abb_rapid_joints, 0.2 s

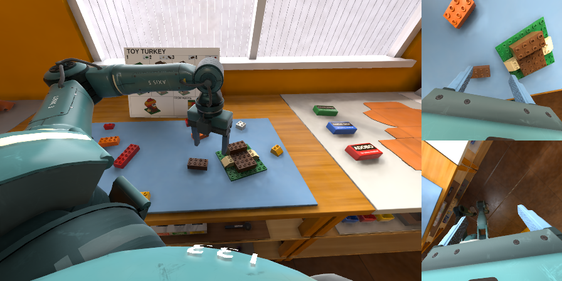R joints -9 129 33 104 -47 97 -149, 359 -319 300, 0 0 -100, 0 -100 0, 110. L joints 97 67 -90 123 -85 94 69, 373 269 87, 1 0 -100, 22 -98 0, 80. Torso joints 261. Base. Head 38 41. Camera 96 52 417, 59 46 -66, 61 -79 0
T_ROB_R: MoveAbsJ [-9.0,129.5,33.0,103.6,-46.9,97.3,-148.6], vmax, fine, tool0;
T_ROB_R: g_MoveTo 110.0;
T_ROB_L: MoveAbsJ [96.5,67.1,-89.6,123.0,-84.7,93.6,68.9], vmax, fine, tool0;
T_ROB_L: g_MoveTo 79.9;
Set_torso [261.4];
Set_base [0.0,0.0,0.0];
Set_head [37.8,41.2];

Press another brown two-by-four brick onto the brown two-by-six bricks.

T_ROB_L: MoveAbsJ [95.8,72.1,-89.5,127.3,-84.8,93.6,81.8], vmax, fine, tool0;
Set_base [0.1,-0.1,0.0];
